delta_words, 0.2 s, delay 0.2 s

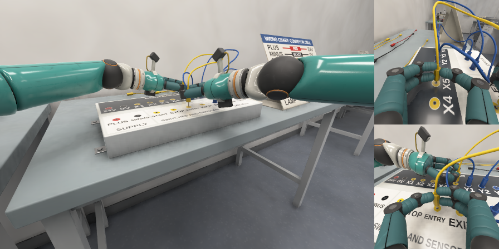R 2 92 445, -68 25 69, 71 -2 71, 5, tips 0 -13 130, 12 7 130, -12 11 131. L -13 95 556, 82 23 53, 54 0 -84, 5, tips 0 13 130, 12 -8 131, -12 -11 132. Base. Head 0 23. Camera 983, 0 39 92, 100 0 0

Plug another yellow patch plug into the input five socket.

R left 1 down 6 away 1 close 5t500519486i500486491m500483490 L left 1 down 3 tipaway 0 close 5t500480485i500515490m500519489 B500500500
